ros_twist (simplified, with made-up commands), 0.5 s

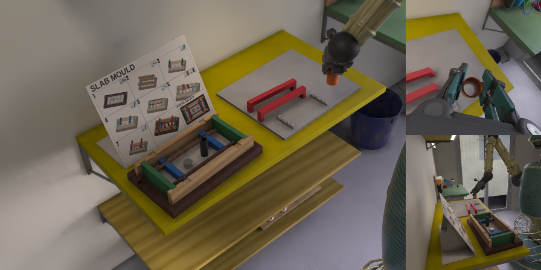R 557 -335 119, 37 -56 -74, -84 -55 0, 34. Base. Camera -63 958 1141, 50 -54 -68, -77 -63 -7

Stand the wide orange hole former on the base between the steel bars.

twist: {linear: {x: 0.069, y: 0.221, z: 0.066}, angular: {x: -0.01, y: 0.00, z: 0.17}}
gripper: {position: 0.029}
cmd_vel: {linear: {x: 0.000, y: 0.000}, angular: {z: 0.000}}
